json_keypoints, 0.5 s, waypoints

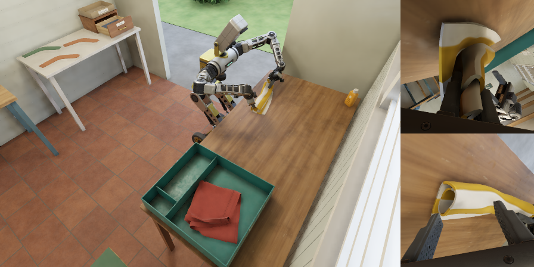R 425 -184 115, -3 59 -81, -68 58 45, 70. L 424 90 63, 1 -92 -40, 68 -29 68, 15. Base. Camera 944 -1368 1180, -44 51 -74, 79 61 -5
{"right": {"points": [428.0, -254.2, 211.6, 455.2, -210.0, 94.4, 394.1, -157.4, 134.7]}, "left": {"points": [422.9, 199.7, 110.6, 436.1, 84.7, 74.6, 412.2, 94.9, 50.5]}, "base": [0.0, 0.0, 0.000]}

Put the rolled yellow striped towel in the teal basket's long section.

{"right": {"points": [435.1, -184.5, 231.8, 474.0, -159.4, 109.7, 386.3, -112.0, 134.8]}, "left": {"points": [425.4, 199.4, 111.8, 440.1, 86.3, 71.2, 413.0, 92.9, 55.5]}, "base": [0.1, 0.0, 0.000]}
